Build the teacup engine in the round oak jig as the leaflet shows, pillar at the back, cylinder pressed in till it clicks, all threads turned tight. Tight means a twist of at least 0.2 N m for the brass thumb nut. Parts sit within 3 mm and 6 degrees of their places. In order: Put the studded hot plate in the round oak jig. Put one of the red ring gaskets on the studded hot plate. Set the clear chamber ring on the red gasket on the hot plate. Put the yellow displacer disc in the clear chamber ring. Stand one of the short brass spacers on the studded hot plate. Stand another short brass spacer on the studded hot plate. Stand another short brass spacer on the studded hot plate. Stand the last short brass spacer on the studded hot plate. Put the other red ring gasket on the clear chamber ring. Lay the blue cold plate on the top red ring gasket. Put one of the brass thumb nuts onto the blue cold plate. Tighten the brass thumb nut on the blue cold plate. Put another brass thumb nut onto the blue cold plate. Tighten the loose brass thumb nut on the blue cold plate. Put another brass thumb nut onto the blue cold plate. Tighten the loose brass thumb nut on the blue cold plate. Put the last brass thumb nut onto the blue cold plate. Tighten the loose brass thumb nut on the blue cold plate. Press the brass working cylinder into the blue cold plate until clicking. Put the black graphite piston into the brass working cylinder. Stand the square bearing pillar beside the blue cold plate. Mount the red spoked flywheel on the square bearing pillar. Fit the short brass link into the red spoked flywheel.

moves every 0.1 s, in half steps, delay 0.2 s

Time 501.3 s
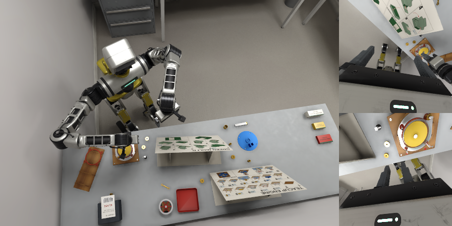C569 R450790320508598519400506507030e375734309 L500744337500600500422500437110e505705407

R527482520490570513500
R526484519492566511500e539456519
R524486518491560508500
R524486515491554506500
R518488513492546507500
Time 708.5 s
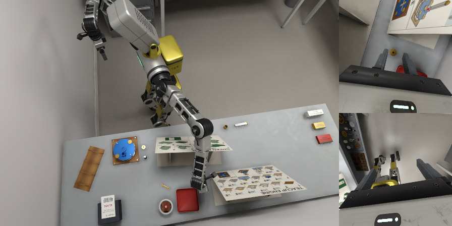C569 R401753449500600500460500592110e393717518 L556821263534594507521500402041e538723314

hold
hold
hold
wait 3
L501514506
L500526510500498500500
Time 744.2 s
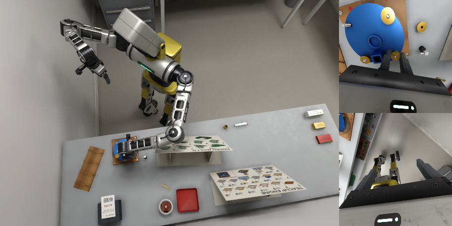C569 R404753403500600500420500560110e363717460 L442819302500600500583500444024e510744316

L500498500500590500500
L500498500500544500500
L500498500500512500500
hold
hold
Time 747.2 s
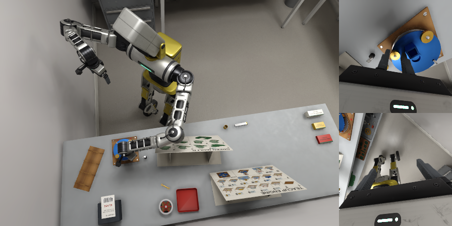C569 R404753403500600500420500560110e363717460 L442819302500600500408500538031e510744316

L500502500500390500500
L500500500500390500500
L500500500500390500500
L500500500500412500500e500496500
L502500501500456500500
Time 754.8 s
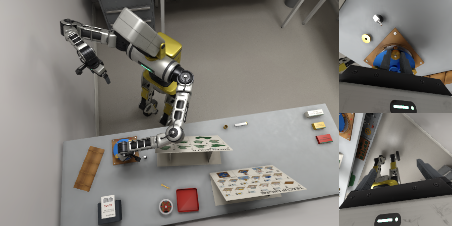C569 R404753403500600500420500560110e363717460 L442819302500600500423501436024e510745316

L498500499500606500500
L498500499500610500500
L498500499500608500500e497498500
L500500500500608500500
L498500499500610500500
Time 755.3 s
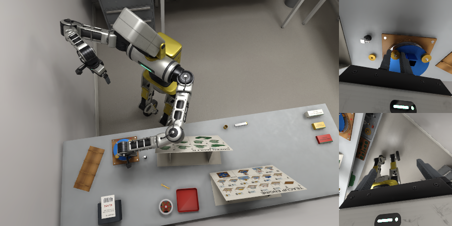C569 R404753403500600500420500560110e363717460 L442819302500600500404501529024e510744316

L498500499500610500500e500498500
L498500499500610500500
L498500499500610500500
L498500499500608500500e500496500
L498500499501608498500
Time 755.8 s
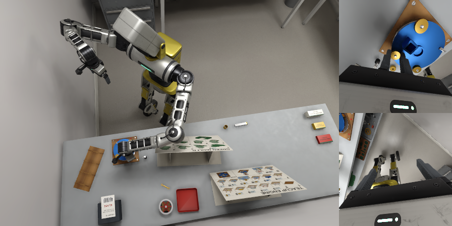C569 R404753404500600500420500560110e363717460 L442819302500600500467500595024e510744316

L498500499501610498500
L498500499502610501500
L500500500502608501500e498496499
L500500500500608500500
L498500499500610500500
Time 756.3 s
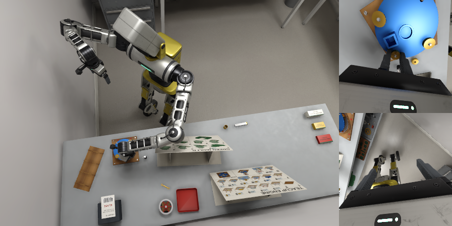C569 R404753404500600500420500560110e363717460 L442819302500600500564500577024e510744316

L498500499500610500500
L498500499500610500500e497498500
L500500500501610498500
L500500500501608498500
L500500500500608500500e498496499
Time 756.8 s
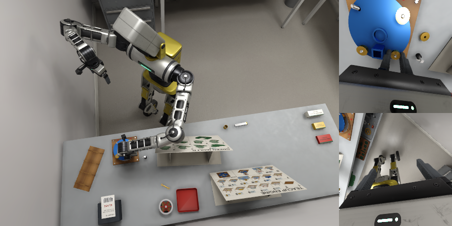C569 R404753403500600500420500560110e363717460 L442819302500600500596500473024e510744316

L500500500500610500500
L500500500500604500500
L500500500500568500500
L500500500500526500500
hold
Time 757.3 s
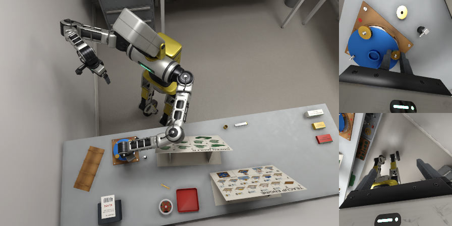C569 R404753403500600500420500560110e363717460 L442819302500600500546500411024e510744316

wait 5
L500500500500500500510
L500500500500500500507
hold
hold
L500502500500480500500
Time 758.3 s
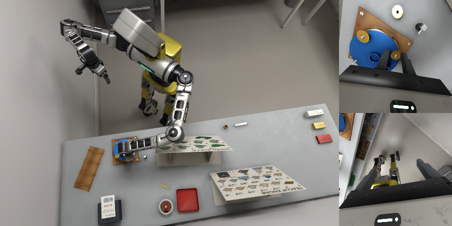C569 R404753403500600500420500560110e363717460 L442819302500600500546500411034e510744316

L500502500500436500500e497496500
L500500500500404500500
L498498499500394500500
L500500500500392500500e496500499
L500500500500392500500
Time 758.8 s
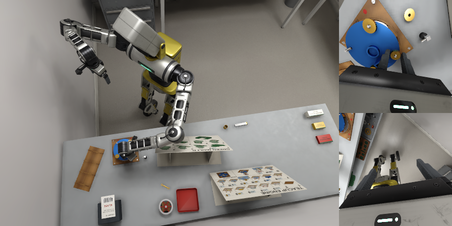C569 R404753404500600500420500560110e363717460 L442819302500600500589500455031e510744316

L499500502500394500500
L500500500500392500500e500498500
L500500500500392500500
L500500500500392500500
L502500501500392500500
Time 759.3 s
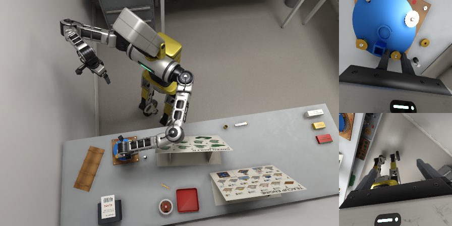C569 R404753403500600500420500560110e363717460 L442819302500600500590500544031e510744316

L500500500500392500500e500496500
L500500500501394498500
L500500500500394500500
L500502500500392500500e500502500
L500500500500392500500
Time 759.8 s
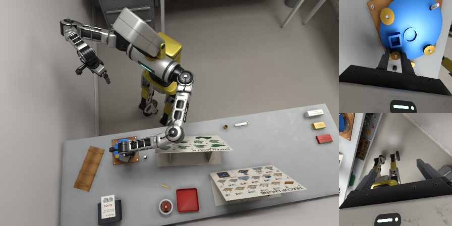C569 R404753403500600500420500560110e363717460 L442819302500600500510500599031e510744316

L500498500500392500500
L500500500500392500500e500498500
L500502500500392500500
L500500500500392500500
L500500500500392500500e500498500
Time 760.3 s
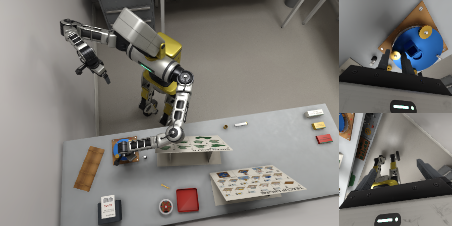C569 R404753403500600500420500560110e363717460 L442819302500600500420500560031e510744316

L500500500500394500500
L499500502500394500500
L500500500500392500500e500502500
L501500498500392500500
L500500500500392500500e503496500
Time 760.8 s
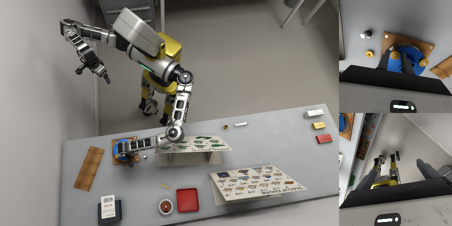C569 R404753403500600500420500560110e363717460 L442819302500600500411500454031e510745316

L500500500498412499500
L499498502500456500500
hold
L500500500500500500500
L500500500500500500485
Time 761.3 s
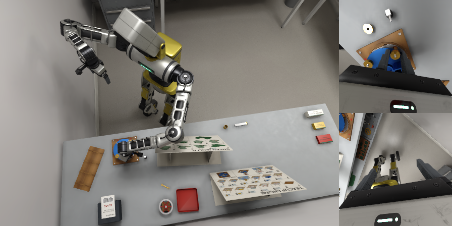C569 R404753403500600500420500560110e363717460 L442819302500600500453500412031e510744316

hold
hold
hold
L500500500500522500500
L500500500500566500500
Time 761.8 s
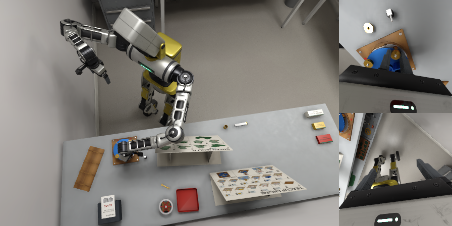C569 R404753403500600500420500560110e363717460 L442819302500600500452500412024e510744316

L500500500500598500500
L500500500500608500500e500494500
L501500498500588500500
L498500499500546500500
hold
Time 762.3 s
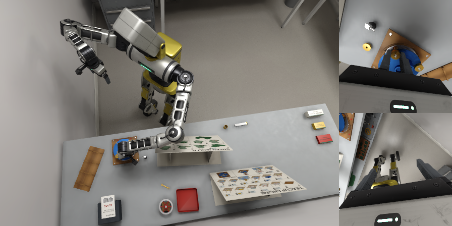C569 R404753403500600500420500560110e363717460 L442819303500600500405500470024e510744316

hold
hold
L498500499500542500500
L498500499500584500500
L498500499500598500500e500496500
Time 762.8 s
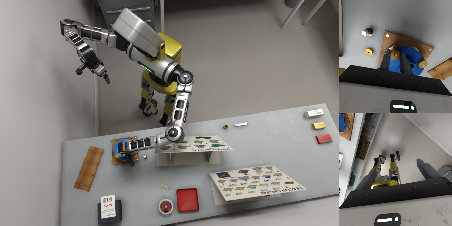C569 R404753404500600500420500560110e363717460 L442819303500600500401500488024e510744316

L498500499500600500500
L498500499500602500500
L498500499500598500500
L500500500500492500500
hold
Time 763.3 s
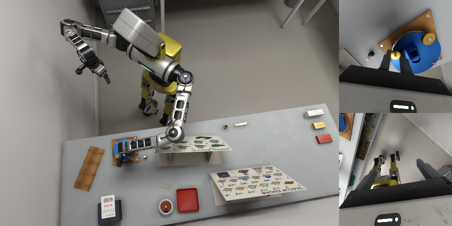C569 R404753403500600500420500560110e363717460 L442819302500600500430500572024e510745316

hold
hold
hold
L500500500500542500500e496494499
L500500500500586500500
L500500500500602500500
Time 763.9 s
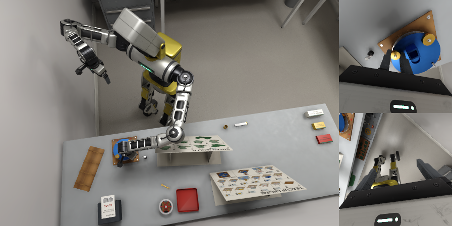C569 R404753403500600500420500560110e363717460 L442819302500600500425500566024e510745316

L500500500500604500500e496496499
L500500500500606500500
L500500500500606500500
L500500500500606500500
L500500500500598500500e500496500
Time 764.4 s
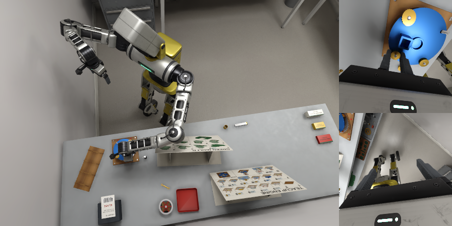C569 R404753403500600500420500560110e363717460 L442819302500600500512500599025e510745316

L500500500498562499500
hold
hold
hold
L500500500500502500510
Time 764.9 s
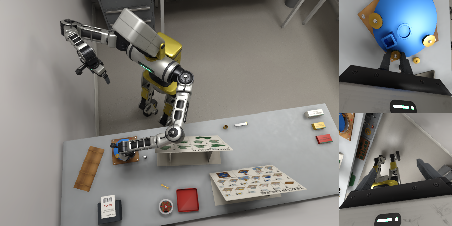C569 R404753403500600500420500560110e363717460 L442819302500600499555500584024e510744316

L500500500500502500507
hold
hold
L500490500
L500468500500498500500
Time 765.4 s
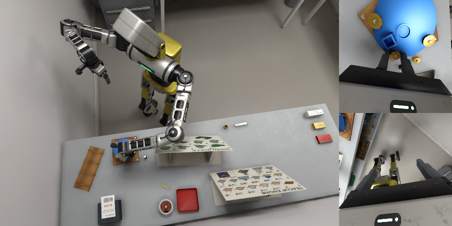C569 R404753403500600500420500560110e363717460 L442819302500600499556500583031e510744316

L503454502500488500500
L511454508502476501500
L525470516502466501509
L543494532501456498500
L556512542501450498500e551496495
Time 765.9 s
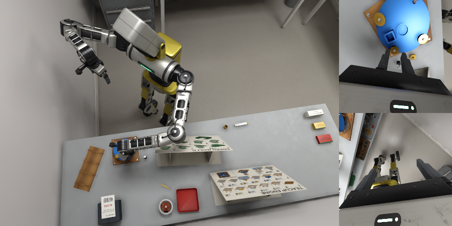C569 R404753403500600500420500560110e363717460 L444810304500600500545500589031e515740315

L559522544500448500500e554500498
L553530539500450500500e547508500
L542540531502456501500e536516502
L527540520502462501500
L514536511501470498500
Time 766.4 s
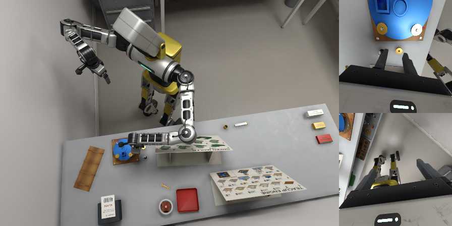C569 R404753404500600500420500560110e363717460 L458815314500600500500500600040e528741314

L506532505501480498500
L500532503500490500500
L500522500
L500510500
hold
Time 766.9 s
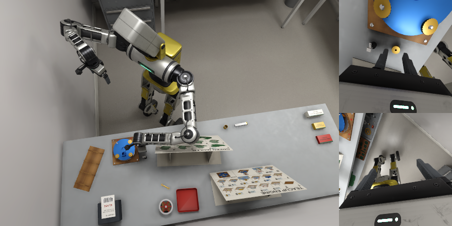C569 R404753403500600500420500560110e363717460 L461825317500600500480500598040e528745315

hold
hold
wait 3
L500514500500498500500
L499526502500496500500
L499530502
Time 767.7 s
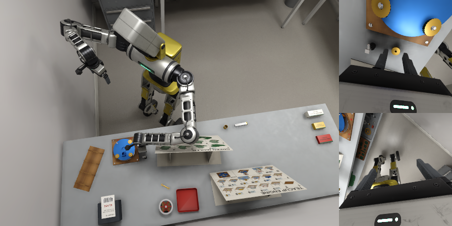C569 R404753404500600500420500560110e363717460 L461827317500600500479500598040e528746315

L500524500
L500514500
hold
hold
L502500501500500500476
